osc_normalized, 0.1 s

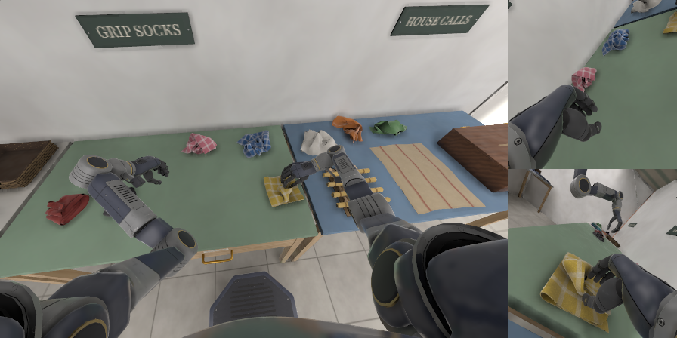R 508 -221 833, -4 42 -91, -8 90 42, 32, tips 15 23 124, 21 70 125, 4 70 125, -12 70 121, -28 73 109. L 532 306 944, 8 -4 -100, -88 47 -9, 21, tips 15 -29 124, 21 -65 125, 4 -65 125, -13 -65 122, -27 -67 109. Base. Camera 109 -9 1493, 61 -7 -79, -12 -99 0

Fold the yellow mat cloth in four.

[0.000, -0.004, 0.003, 0.000, 0.000, 0.000, 0.35, 0.000, 0.000, 0.000, 0.000, 0.000, 0.000, 0.000, 0.000, 0.000, 0.000, 0.000, 0.000, 0.000, 0.000, 0.000, 0.000, 0.000, 0.000, 0.000, 0.000, 0.000, 0.56, 0.000, 0.000, 0.000, 0.000, 0.000, 0.000, 0.000, 0.000, 0.000, 0.000, 0.000, 0.000, 0.000, 0.000, 0.000, 0.000, 0.000, 0.000]
